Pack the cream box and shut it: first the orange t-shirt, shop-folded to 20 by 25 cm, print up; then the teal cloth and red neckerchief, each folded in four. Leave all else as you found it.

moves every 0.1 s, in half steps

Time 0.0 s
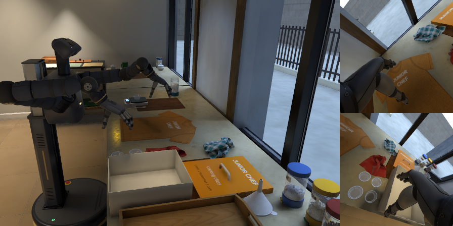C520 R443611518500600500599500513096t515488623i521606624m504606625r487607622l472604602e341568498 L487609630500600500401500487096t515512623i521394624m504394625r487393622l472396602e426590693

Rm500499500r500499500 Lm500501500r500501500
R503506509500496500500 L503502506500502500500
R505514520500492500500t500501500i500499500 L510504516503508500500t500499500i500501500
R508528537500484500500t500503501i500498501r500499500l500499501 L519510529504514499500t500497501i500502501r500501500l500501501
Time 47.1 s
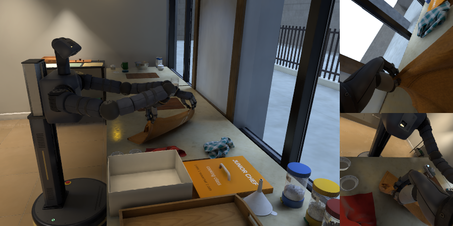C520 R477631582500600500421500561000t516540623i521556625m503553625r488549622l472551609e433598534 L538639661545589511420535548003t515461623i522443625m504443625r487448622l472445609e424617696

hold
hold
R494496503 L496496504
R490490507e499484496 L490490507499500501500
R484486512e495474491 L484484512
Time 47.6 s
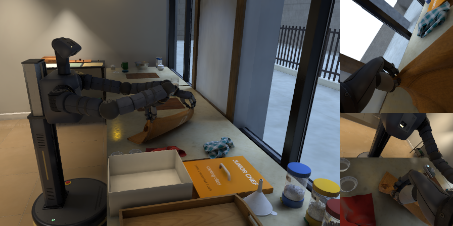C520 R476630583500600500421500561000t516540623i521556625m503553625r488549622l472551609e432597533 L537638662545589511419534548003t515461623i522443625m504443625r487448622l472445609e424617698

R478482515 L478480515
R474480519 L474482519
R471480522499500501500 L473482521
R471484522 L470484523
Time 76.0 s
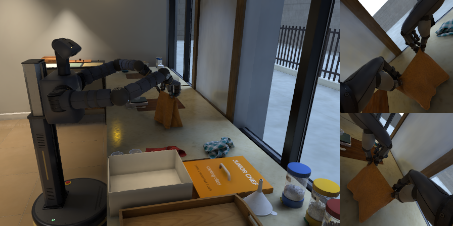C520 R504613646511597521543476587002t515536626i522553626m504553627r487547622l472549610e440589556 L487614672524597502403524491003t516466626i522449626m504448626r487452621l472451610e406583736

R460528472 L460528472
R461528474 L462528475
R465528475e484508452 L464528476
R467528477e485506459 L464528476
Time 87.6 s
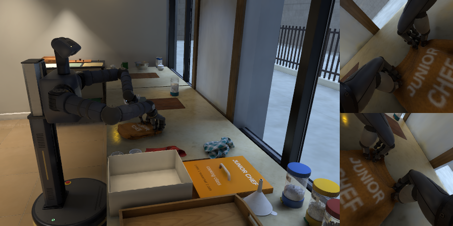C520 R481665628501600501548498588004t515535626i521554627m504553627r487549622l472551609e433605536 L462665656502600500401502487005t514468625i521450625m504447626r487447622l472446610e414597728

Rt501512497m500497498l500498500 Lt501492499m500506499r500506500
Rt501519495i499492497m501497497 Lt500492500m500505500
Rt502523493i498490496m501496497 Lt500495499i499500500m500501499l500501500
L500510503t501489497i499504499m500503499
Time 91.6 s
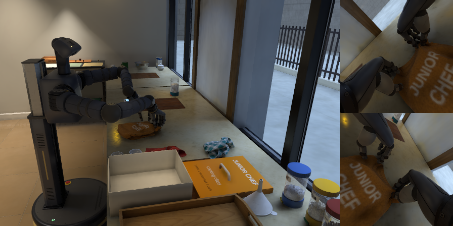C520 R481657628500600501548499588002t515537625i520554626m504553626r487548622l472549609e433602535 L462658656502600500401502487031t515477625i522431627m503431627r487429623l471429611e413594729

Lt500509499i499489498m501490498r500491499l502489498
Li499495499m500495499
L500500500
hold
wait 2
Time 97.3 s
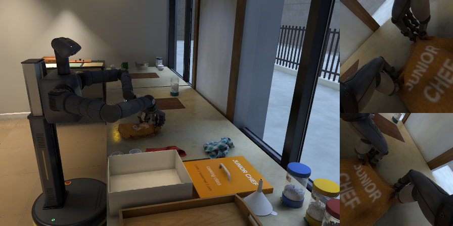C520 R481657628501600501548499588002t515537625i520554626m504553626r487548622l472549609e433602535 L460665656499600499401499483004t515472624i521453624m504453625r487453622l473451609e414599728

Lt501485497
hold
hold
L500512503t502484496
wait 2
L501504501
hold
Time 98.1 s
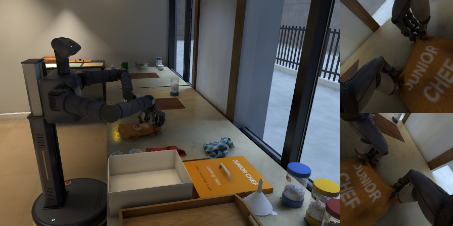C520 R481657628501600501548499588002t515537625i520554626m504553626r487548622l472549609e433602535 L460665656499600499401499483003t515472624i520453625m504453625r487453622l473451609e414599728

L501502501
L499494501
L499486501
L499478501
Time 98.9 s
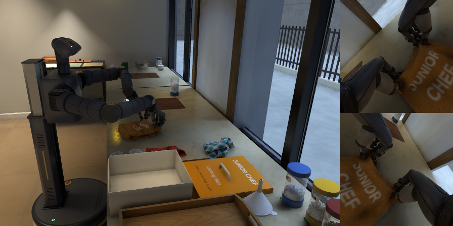C520 R481657628500600501548499588002t515537625i520554626m504553626r487548622l472549609e433602535 L460658656499600499401499483003t515471624i520453625m504453626r487453622l473451609e413595729

hold
hold
R496494498 L497492500
R493486496 L494484497
R490478493 L492476494501502499500
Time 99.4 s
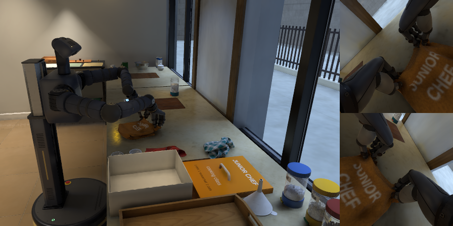C520 R480656627501600501548499588002t515537625i520554626m504553626r487548622l472549609e433601535 L460656656499600499401499483003t515471624i520453625m504453626r487453622l473451609e413595729

R486474491 L487472493e500478497
R483470488499502501500 L485468490
R482466487 L482464490500502500500
R479466487 L480466488
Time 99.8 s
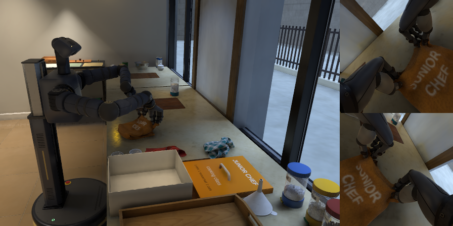C520 R478650625500600501549499587002t515537625i520554626m504553626r487548622l472549609e431598531 L457651654500600500401500484003t515471624i520453625m504453626r487453622l473451609e413590729

R479470487 L480466488
R478470485 L478470485
R476470484 L478470482
R475470482 L476470484
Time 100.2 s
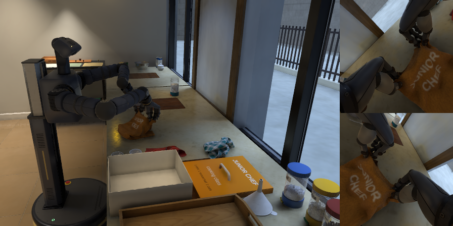C520 R473644622500600501549499587002t515537625i520554626m504553626r487548622l472549609e429595527 L453644651500600500401500485003t515471624i520453625m504453626r487453622l473451609e414587727

R474470481 L474470484
R474472481 L472472482e503474483
R471476481 L471474481
R471478481e482486478 L469478479501502501500
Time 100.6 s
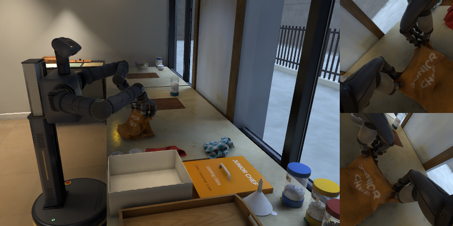C520 R466637618500600501549499587002t515537625i520554626m504553626r487548622l472549609e425593522 L447637647500600500401500485003t515471624i520453625m504453626r487453622l473451609e414582724

R471482478e479486475 L469484479
R469488479 L469490479
R468494478 L468492478
R468496478 L467494477
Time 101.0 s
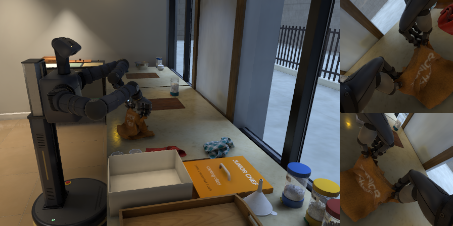C520 R460634613500600501549499587002t515537625i520554626m504553626r487548622l472549609e421592517 L440634643500600500401500486003t515471624i520453625m504453626r487453622l473451609e416580720

R468496478 L467496477
R468496478 L468496478500500500500
R471498481 L471496481
R478498485 L478498485
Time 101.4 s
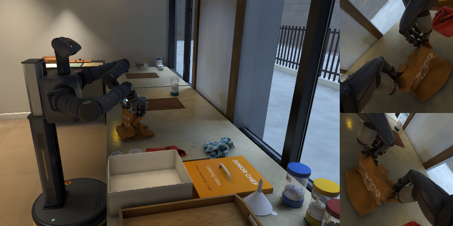C520 R453634609500600501549499587002t515537625i520554626m504553626r487548622l472549609e416592512 L433633638500600500401500486003t515471624i520453625m504453626r487453622l473451609e418578714

R485498490 L483500488
R492500494
hold
hold
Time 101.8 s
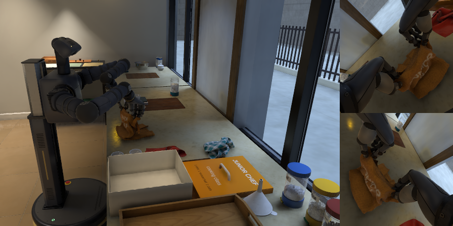C520 R451634607500600501549499587002t515537625i520554626m504553626r487548622l472549609e414592510 L431633636500600500401500486003t515471624i520453625m504453626r487453622l473451609e419578712

hold
hold
hold
R500490500497500500500 L499492501
R500480500 L497480500500502500500
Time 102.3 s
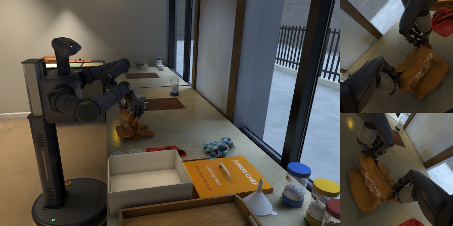C520 R451632607500600499549501587002t515537625i520554626m504553626r487548622l472549609e414592510 L431632636500600500401500486003t515471624i520453625m504453626r487453622l473451609e419578712

R497468500497498500500 L499470499499504501500
R497462500499494501500 L499462499500504503500
R497458497497494503500 L496458498500506503500
R496456496496494501500e501474507 L494456497498506504500
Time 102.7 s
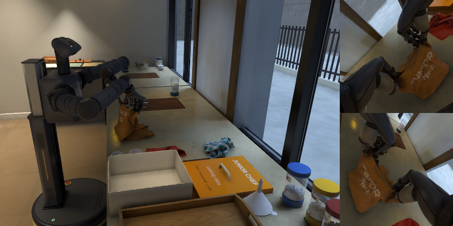C520 R450624607499600498546502589002t515537625i520554626m504553626r487548622l472549609e415589511 L430624636498600500401498490003t515471624i520453625m504453626r487453622l473451609e417574713

R494458497496494501500 L493460496498506504500
R492464497494494503500 L493464496498506504500e490478501
R489470494494492503500 L490470493500508506500
R486474491494488503500 L486474491500512506500
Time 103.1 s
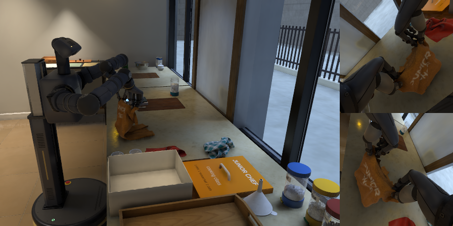C520 R448617606498600494541506591002t515537625i520554626m504553626r487548622l472549609e415585513 L429617635494600500400494495003t515471624i520453625m504453626r487453622l473451609e416570714

R479478487494486503500 L478478485500514506500
R472478482494486503500 L474478481501514507500
R467480477493484501500 L467480477501516507500
R464484474491484503500 L462484475501516507500
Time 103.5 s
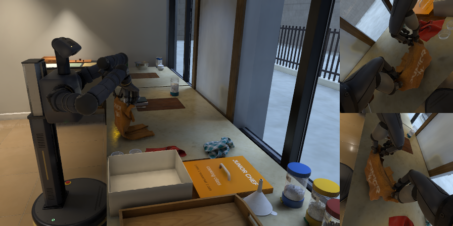C520 R442613601498599489530511595002t515537625i520554626m504553626r487548622l472549609e413583511 L422613630490599501401490506003t516471624i520452625m504453626r487453622l473451609e416568712

R462490475493484504500 L462492475500516508500
R465496478494486503500 L465496475500514508500
R468502478493486501500 L467502477501514507500
R468506478493486501500 L467504477501514507500e499484482
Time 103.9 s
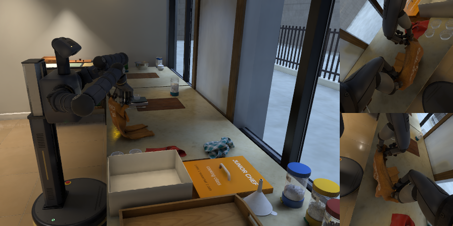C520 R435612596498599484519516597002t515537625i520554626m504553626r487548622l472549609e410584509 L415612625484599503403484517003t516470624i520452625m504453626r487453622l473451609e417567707

R467510477493486501500 L468510478501514507500e492472486
R467514479493488501500 L468514478501514507500e496482482
R468518481493488501500 L469518479500512506500
R474518481494488503500 L472518482500510506500
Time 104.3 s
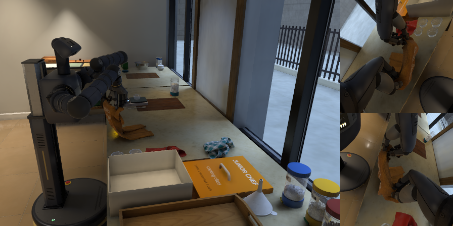C520 R429615592499598480511520597001t516537625i520554626m504553626r487548622l472549609e407585506 L409615621481598505405480525003t516470624i520452625m504453626r487453622l473451609e417564703

R481516485494492503500 L479516487501508504500
R485514490496494501500 L485512490501506504500
L493508496500504503500
L497502500
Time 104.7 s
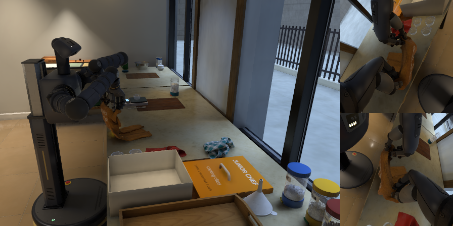C520 R425617590499597477506523597001t516537625i520554627m504553626r487548622l472549609e405586504 L405617618478597507407477529002t516470624i520452625m504453626r487453622l473451609e418565700

hold
hold
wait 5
R497510497 L497508500
R492518494 L493516496
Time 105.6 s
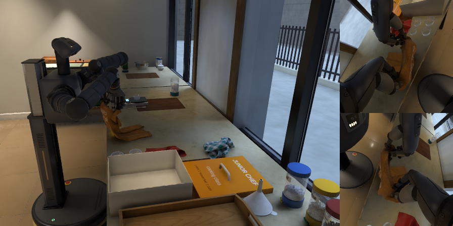C520 R425618590499597477506523597001t516537625i520554627m504553626r487548622l472549609e405587504 L405618618478597507407477529002t516470624i520452625m504453626r487453622l473451609e418565699

R490526493 L492524494
R493528493 L492528497501500499500
R501528499503504500500e488508490 L500526503500498497500
R511522506506508500500e492504494 L510522510499494496500
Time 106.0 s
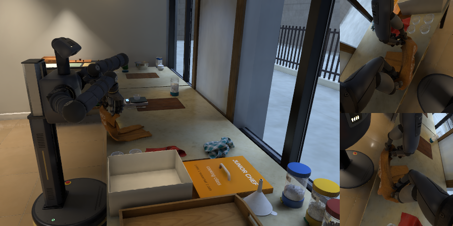C520 R424623588499597478507522597001t516537625i520554627m504553626r487548622l472549609e403589502 L404623617479598507407478529002t516470624i520452625m504453626r487453622l473451609e419567697

R526516516506512500500 L524518519497488494500
R538514525507514499500 L533514526499486493500
R539514526507514499500 L539514529499486493500
R536516524507512499500 L536516526499488493500
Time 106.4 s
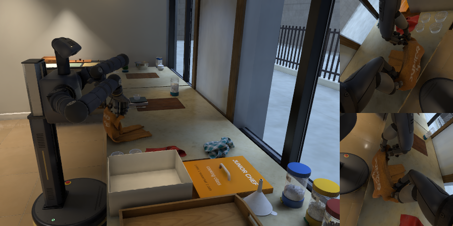C520 R430627593497598482516518597001t515537625i520554627m504553626r487547622l472549609e405590504 L410627622483598504404483520002t516470624i520452625m504453626r487453622l473451609e419569702

R533518521506512497500 L532518525499488493500
R532520519506512497500 L531518523500488494500
R531520521506512497500 L529520522500488494500
R529520519506512497500 L529520522499488493500
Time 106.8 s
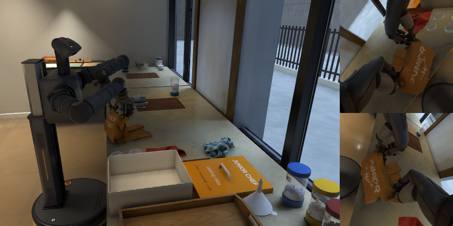C520 R436630597497599487523514596001t515537625i520554627m504553626r487547622l472549609e409591506 L416630626487599502402486513002t516470624i520452625m504453626r487453622l473451609e419571707

R528522518506512497500 L526522522499488493500
R528522518506512497500 L525522520500488494500
R528524518506512497500 L526524519500488494500
R528526518506510497500 L526526519500488494500
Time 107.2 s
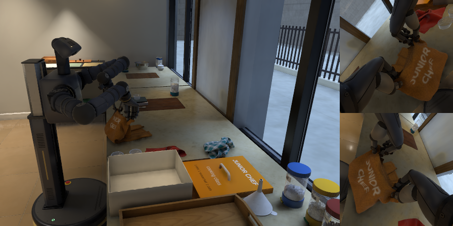C520 R443636602497600491533509594001t515537625i520554627m504553626r487548622l472549609e411593508 L423636631491600501400491503002t516470624i520452625m504453626r487453622l473451609e419574710

R525528518504510499500e512502510 L526526519500490494500
R525526518506510497500 L526526519500490494500
R525526518506512497500 L524528519500490494500
R524530516506510497500 L522528518500490494500
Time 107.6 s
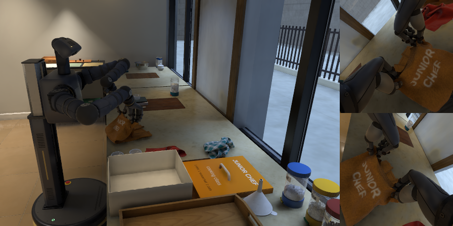C520 R449641606498600495541505591001t515537625i520554626m504553626r487548622l472549609e414594510 L429641635495600500400495495002t515470624i520452625m504453626r487453622l473451609e419578712

R525530515504508499500 L524528516500490494500e501510504
R525528515503508497500 L524530516502492496500e501510507
R524530516503508497500 L522530518500492497500e500516506
R522532515503508497500 L522530518500494497500
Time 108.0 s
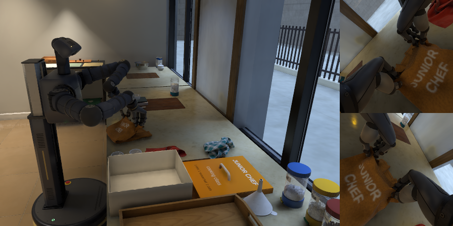C520 R453647609499600498545503589001t515537625i520554626m504553626r487548622l472549609e417597513 L433647638498600500401498490002t515470624i520452625m504453626r487453622l473451609e419581714

R522530515503506497500 L522530515500494494500
R519530515503504497500 L521532513500494497500
R518530513 L518530513
R517528512500502500500 L515528513
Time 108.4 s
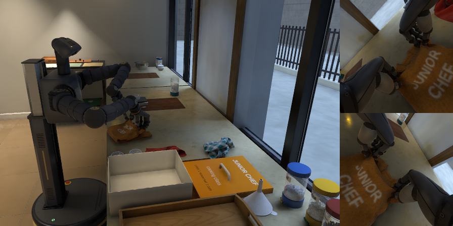C520 R458655612500600500549500587001t515537625i520554626m504553626r487547622l472549609e420601516 L438655641500600500401500485002t515470624i520452625m504453626r487453622l473451609e419585716

R514522509 L512522510
R508516506 L508514506
R503508503501500499500 L503508503
hold
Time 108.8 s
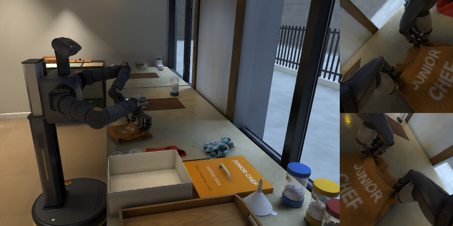C520 R460658614500600500549500587001t515537625i520554626m504553626r487548622l472549609e422602518 L441658643500600500401500485002t515470624i520452625m504453626r487453622l473451609e419588717

hold
L500498500500500497500
hold
L500500500500500500500
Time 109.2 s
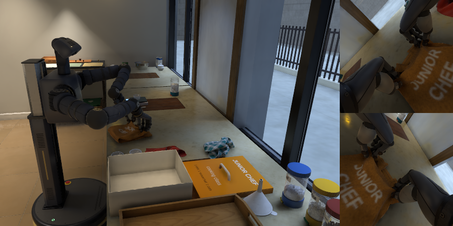C520 R460658614500600500549500587001t515537625i520554626m504553626r487548622l472549609e421602517 L441658643501600500401501485002t515470624i520452625m504453626r487453622l473451609e419588717

hold
R503498500 L501498501
R506496503 L506496503
R510494507 L508496506
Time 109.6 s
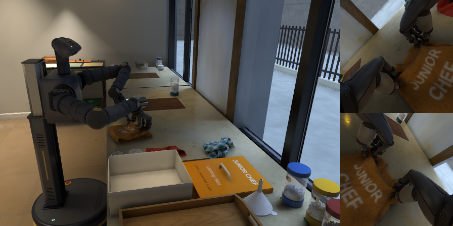C520 R461658614500600500549500587001t515537625i520554626m504553626r487548622l472549609e422602518 L441658643500600500401500485002t515470624i520452625m504453626r487453622l473451609e419588717

R511494509 L510496507
R513494507499500501500 L513494507
R513494507 L513494507e496490507
R510496507 L510496507499500501500
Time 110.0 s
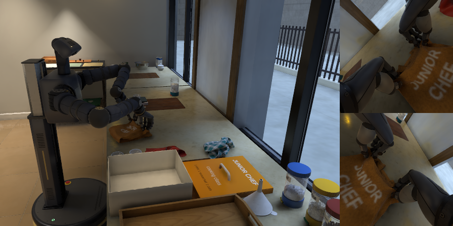C520 R463657616499600500549501587001t515537625i520554626m504553626r487548622l472549609e424602520 L443657645500600500401500485002t515470624i520452625m504453626r487453622l473451609e418587719

R507496504 L506496506
R504498502 L503498503
hold
R500500500
hold
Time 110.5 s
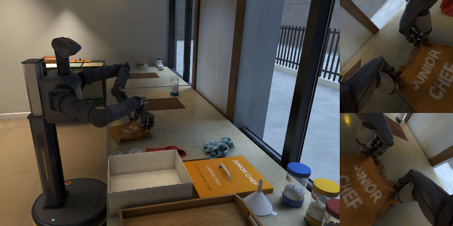C520 R465656616500600500549501587001t515537625i520554626m504553626r487548622l472549609e424602521 L444656645500600500401500485002t515470624i520452625m504453626r487453622l473451609e417586720

Ri500489496m500495497 Ll500499500
Rt501509497i500497499m500503499r499508502l498508502 Lt501494498i501499500m500495500r499491502l498492502
Rt500490499i501517501m500513499r498522502l497519503 Lt500507500i501481503m499479501r499480502l497481502
Rt500476499i500525499m500522499r499532501l500531500 Lt500517501i500471501m500466502r499470500l499469500
Rt500473499i500525498m500520499r501528499 Lt500520501i499471499m500474500r501474499l501477499
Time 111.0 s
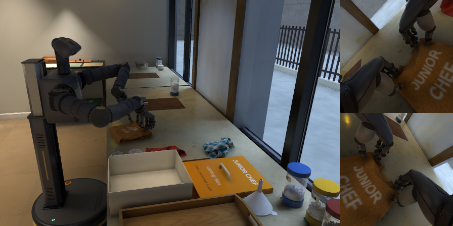C520 R465656616500600500549501587031t515524625i521572627m504569625r486572624l470572611e424602521 L444657645500600500401500485034t515479624i521431627m503428628r486430623l470428611e417586720

Rm500516500r502514498 Lt500514500m501486498l501486499
Rt500493500m500509500r502505498l501507499 Lt500505500i500492499m500495498r501492499l502492499
Ri500501500 Lr501497499l501495499
Rr500501500
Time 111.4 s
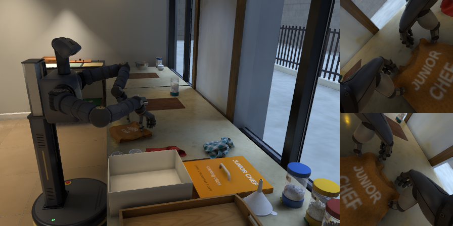C520 R465656616500600500549501587055t515512624i521582625m504581625r488581621l472583610e424602521 L444657645500600500401500485054t515488624i521419625m504419626r487418622l472417610e417586720

hold
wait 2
R497496500t500499500i500501500r500501500l501501500 L499496499t500501500i500499500m500499500r500499500l500499500
R494494497t500498500i500503500m500502500r500502500l501503500 L496492496501500501500t500503500i500498500m500497500r500498500l500497500
R492492494 L492490494l500498500
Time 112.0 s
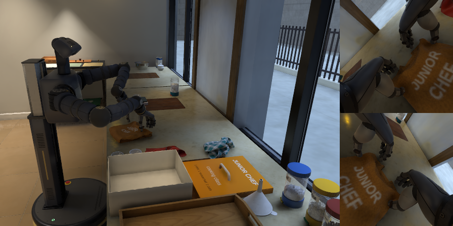C520 R464656616500600500549501587055t515512625i521582625m504582625r487583622l473585610e424601520 L444656645499600500401499485056t515489625i521418626m504418626r488417621l472415609e417586720

R490492493t500496500i500504500m500504500r500503500l500503500 L490492493t500504500i500496500m500497500r500497500l500497500
R489494494499500501500i500502500r500503500 L490496493t500502500i500497500
R489498494i500502500 L490498493500500503500t500502500m500498500r500497500
R490504496l500501500 L492504494l500499500
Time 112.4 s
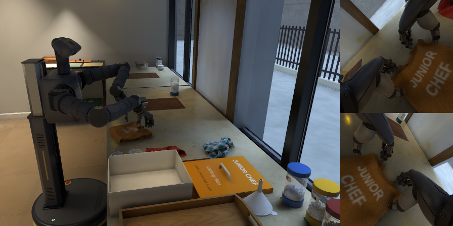C520 R462655615499600499549501587062t515508625i521585625m504586625r487586622l472588609e423601519 L442655644498600500401498485062t515492625i521414626m504415626r488414621l472412609e418585718

R493510496t500499500m500501500r500501500 L493510496t500501500i500499500
R493516496 L493514496
R493518496 L493516496
R493516496 L493518496
